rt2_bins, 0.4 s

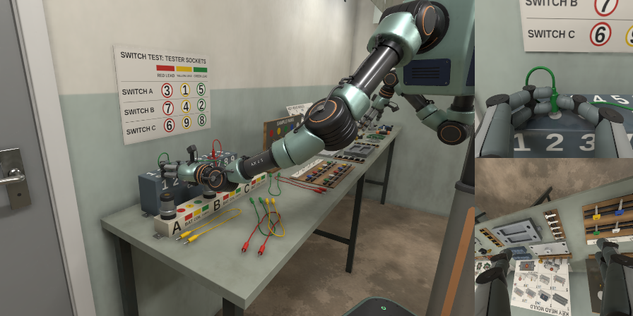R 427 -293 223, 42 -15 -89, -6 98 -19, 126, tips 0 -75 146, 12 74 147, -12 74 147. L 526 701 151, 94 33 -1, 33 -94 -4, 4, tips 0 12 129, 12 -10 131, -12 -9 130. Base. Camera -305 993 420, 79 -54 -28, -56 -83 1

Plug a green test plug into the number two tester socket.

0 127 127 128 128 128 128 0 128 128 128 128 128 128 128 128 128 128 128 117 127 128 129 255 128 127 127 128 129 127 128 129 127 128 128 128
